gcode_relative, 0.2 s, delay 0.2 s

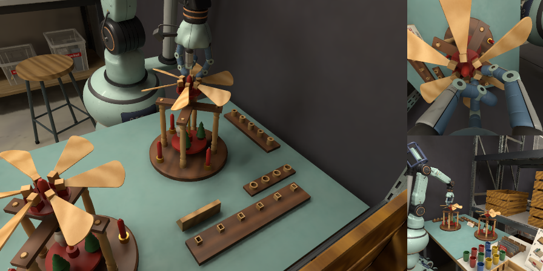R 335 60 1073, -6 -3 -100, -71 71 2, 32, tips 0 28 103, 19 11 147, -19 10 147. Base. Camera 958 -308 1432, -65 44 -62, 53 84 4

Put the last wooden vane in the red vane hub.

G91 G1 X0.1 Y0.2 Z2.8 A0.0 B0.0 C0.0 S31.3
